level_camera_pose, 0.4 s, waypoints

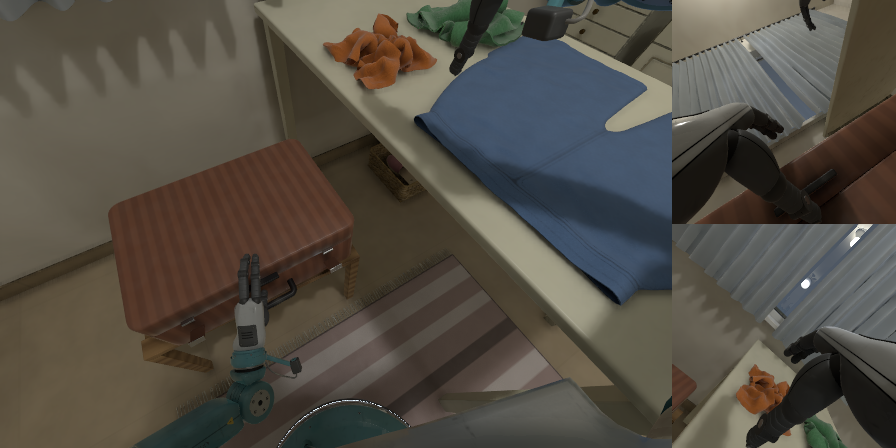R 132 171 411, -25 87 43, -45 -49 74, 96, tips 15 -12 123, 22 106 124, 4 106 125. L -164 566 217, -9 29 95, 3 96 -29, 96, tips 15 12 123, 21 -106 124, 4 -107 125. Base. Head -14 58. Camera 1125, 0 85 53, 100 0 0
R533543353475587543455451574096t500500500i500500500m500500500 L459641304491529595503596471096t500500500i500500500m500500500 B500500500 E500500

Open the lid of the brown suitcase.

Rm500499501 L458642307t500500501i499500500
